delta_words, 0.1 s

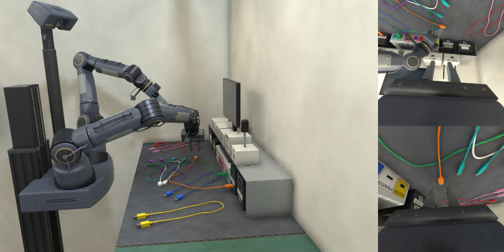R 15 462 1542, 10 87 49, -98 0 19, 29. L -120 229 1547, 70 71 5, -8 0 100, 30. Base. Camera 521, -1 22 98, 100 4 0

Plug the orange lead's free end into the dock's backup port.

R left 1 down 6 away 4 tipaway 0 L right 0 B500500500
